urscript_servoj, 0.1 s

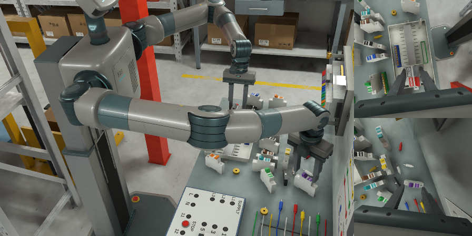R joints 97 18 -113 62 -72 69 -15, 774 -128 97, 5 9 -99, 82 -57 -1, 58. L joints 90 53 -98 121 -89 72 -29, 509 215 97, -3 -21 -98, -100 10 1, 44. Torso joints 769. Base. Camera 624 -988 977, -25 76 -61, 97 24 -9
servoj([1.6851, 0.3107, -1.9759, 1.0845, -1.2633, 1.1972, -0.2547]) # right
rq_move(139) # right
servoj([1.5659, 0.9302, -1.7172, 2.1044, -1.5454, 1.2568, -0.5104]) # left
rq_move(167) # left
set_torso([0.769])
set_base([0.000, 0.000, 0.0000])

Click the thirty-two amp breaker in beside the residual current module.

servoj([1.6852, 0.3113, -1.9762, 1.0854, -1.2636, 1.1969, -0.2543]) # right
servoj([1.5581, 0.9327, -1.7202, 2.1045, -1.5553, 1.2510, -0.5109]) # left
rq_move(194) # left
set_base([0.000, 0.000, -0.0005])
